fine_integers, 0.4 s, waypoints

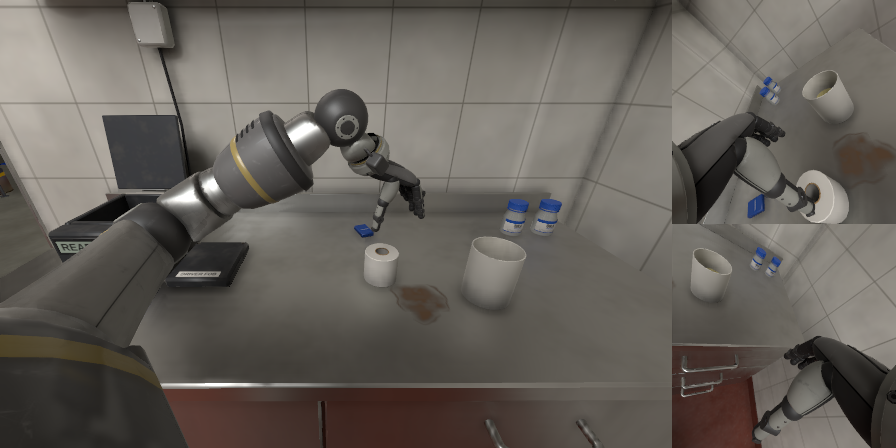R 603 -100 166, -7 0 -100, 100 0 -7, 81, tips 13 -10 103, 18 89 104, 3 90 105, -11 90 102, -24 88 86. L 692 297 133, 7 -2 -100, -95 31 -7, 81, tips 12 8 104, 18 -85 105, 3 -88 106, -11 -88 102, -24 -87 87. Camera 303 65 343, 63 63 -45, 71 -71 0
60280,-10008,16556,-21837,-21869,738,8060,1254,-1036,10329,1775,8899,10427,330,8962,10528,-1055,8990,10218,-2367,8784,8576,69246,29700,13328,-18125,25088,-920,8060,1240,846,10376,1796,-8547,10545,301,-8804,10562,-1088,-8823,10244,-2387,-8661,8653

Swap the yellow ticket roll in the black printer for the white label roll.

60301,-10010,16540,-21847,-21867,742,8060,1252,-1034,10329,1776,8897,10428,330,8961,10529,-1056,8989,10218,-2367,8783,8577,68108,31902,10366,-18933,24364,-994,8060,1247,782,10419,1803,-8780,10457,308,-8840,10554,-1082,-8844,10239,-2389,-8599,8710
